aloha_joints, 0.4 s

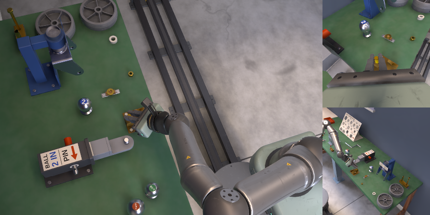R joints -18 62 -64 128 -28 -40 -103, 475 -354 66, 50 -59 -63, -77 -64 -1, 12. Torso joints 503. Base. Camera 600 132 1239, -19 -37 -91, -94 32 6
[-0.310, 1.085, -1.109, 2.229, -0.491, -0.690, -1.796, 0.11, 0.503, 0.000, 0.000, 0.000]

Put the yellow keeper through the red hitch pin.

[-0.343, 0.979, -1.150, 2.230, -0.573, -0.587, -1.770, 0.08, 0.503, 0.000, 0.000, 0.000]
